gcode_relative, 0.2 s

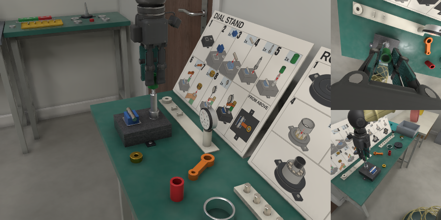R 753 -57 162, 0 1 -100, -10 -99 -1, 25. Camera 450 -730 460, 39 79 -48, 89 -45 -1

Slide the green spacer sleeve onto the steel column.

G91 G1 X0.2 Y0.0 Z-9.2 A-0.1 B0.5 C0.0 S14.8
